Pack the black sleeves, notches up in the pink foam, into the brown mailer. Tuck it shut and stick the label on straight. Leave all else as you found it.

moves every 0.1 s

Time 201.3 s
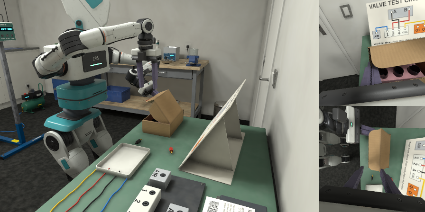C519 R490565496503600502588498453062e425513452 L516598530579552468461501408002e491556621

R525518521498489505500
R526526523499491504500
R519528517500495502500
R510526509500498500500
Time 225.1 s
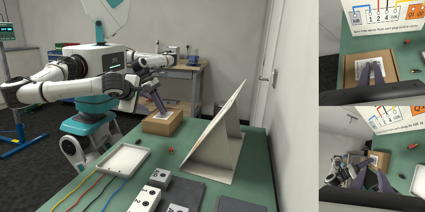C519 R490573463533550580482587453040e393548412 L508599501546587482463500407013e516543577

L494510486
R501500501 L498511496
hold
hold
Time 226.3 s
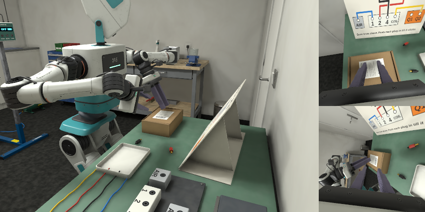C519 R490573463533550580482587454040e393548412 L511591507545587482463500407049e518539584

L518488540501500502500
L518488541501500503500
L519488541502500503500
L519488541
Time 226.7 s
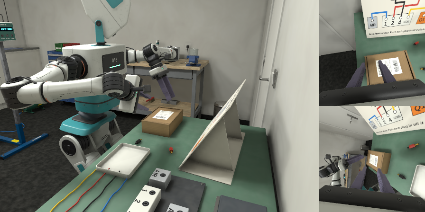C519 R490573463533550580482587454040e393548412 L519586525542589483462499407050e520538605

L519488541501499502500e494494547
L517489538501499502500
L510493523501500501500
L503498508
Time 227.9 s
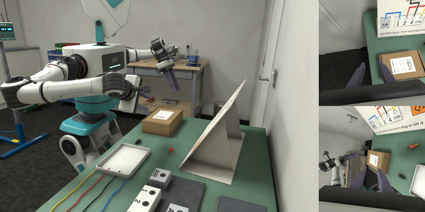C519 R490573463533550580482587454040e393548412 L526581540540590484463500407050e517537622

hold
hold
hold
hold
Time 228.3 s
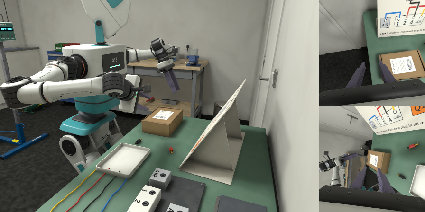C519 R490573463533550580482587454040e393548412 L526581540540590484463500407050e517537622

done
